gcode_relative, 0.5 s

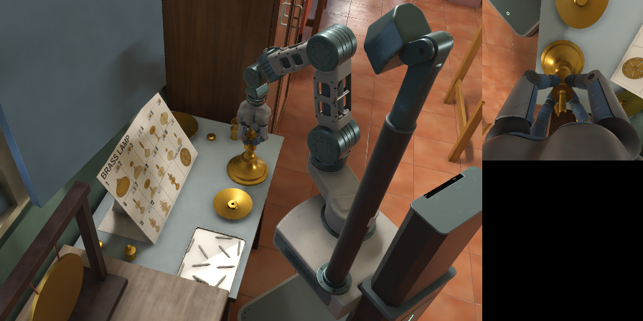R 501 25 161, 0 0 -100, 99 17 0, 19, tips 0 -19 157, 19 0 157, 0 18 157, -18 0 156. Base. Camera -376 748 1217, 55 -43 -72, -56 -83 7

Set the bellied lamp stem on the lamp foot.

G91 G1 X-0.1 Y-0.4 Z-0.2 A-0.1 B-0.2 C-64.1 S3.0
M100 (middle) 0.0 0.0 1.0
